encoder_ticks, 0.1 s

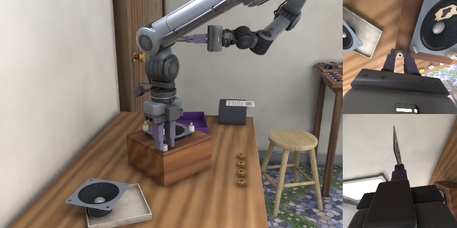R joints 20 43 -75 116 51 -18 117, 505 -100 345, 95 32 0, 0 0 -100, 1. L joints 61 53 -89 79 -64 -12 -102, 468 384 126, 0 0 -100, -58 -82 0, 26. Torso joints 608. Base. Camera 219 1211 508, 25 -91 -33, -97 -26 -2
2280,2538,1189,3365,2633,1844,3378,1,2741,2650,1030,2948,1319,1907,887,26,608,0,0,2048

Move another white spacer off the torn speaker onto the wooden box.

2280,2537,1189,3364,2634,1846,3378,0,2760,2666,1041,2981,1288,1906,906,26,608,0,0,2048
